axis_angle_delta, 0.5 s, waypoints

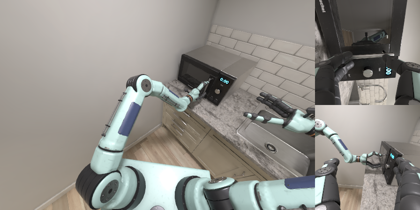R 443 -433 1223, 68 72 -14, 73 -68 1, 152, tips 0 -92 177, 15 90 178, -15 90 178. L 742 -284 1069, 70 -71 2, -2 2 100, 82, tips 0 53 176, 15 -51 178, -15 -51 178. Camera 45 12 1618, 65 8 -76, 13 -99 0

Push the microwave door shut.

right position: 0.2 -0.2 -0.1; rotation: 0.85 0.48 0.21 0.2
left position: 1.3 -1.7 0.0; rotation: 0.92 0.39 0.00 1.7; gripper: 8.2; thumb: 0.0 0.0 0.1; index: 0.0 0.0 0.0; middle: 0.0 0.0 0.0
